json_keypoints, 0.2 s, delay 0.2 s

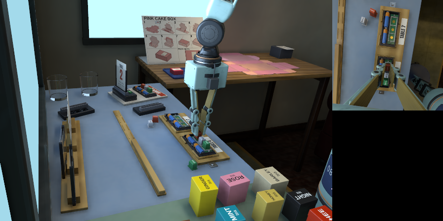R 579 -157 929, 0 0 -100, -95 -31 0, 15. Base. Camera 771 754 1402, -7 -91 -41, -100 5 7
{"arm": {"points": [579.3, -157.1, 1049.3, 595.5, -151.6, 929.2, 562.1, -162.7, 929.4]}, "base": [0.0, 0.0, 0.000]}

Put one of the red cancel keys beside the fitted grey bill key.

{"arm": {"points": [578.9, -157.0, 1039.5, 594.3, -152.0, 919.4, 563.0, -162.3, 919.5]}, "base": [0.0, -0.1, 0.000]}
